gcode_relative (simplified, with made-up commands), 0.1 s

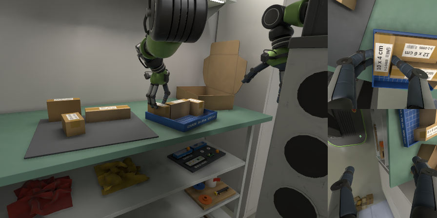R 174 -224 179, 34 0 -94, 94 0 34, 126, tips 0 -75 146, 12 74 147, -12 74 147. L 466 40 79, 1 1 -100, 28 -96 0, 37, tips 0 27 146, 12 -26 147, -12 -27 146. Base. Camera -221 439 277, 82 -51 -27, -52 -85 4

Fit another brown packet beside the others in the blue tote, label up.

T2 G91 G1 X0.1 Y0.3 Z6.9 A0.0 B0.0 C0.0 S43.1
T2 M100 (thumb) 0.0 2.7 0.1
T2 M100 (index) 0.0 -2.3 0.1
T2 M100 (middle) 0.0 -2.3 0.1
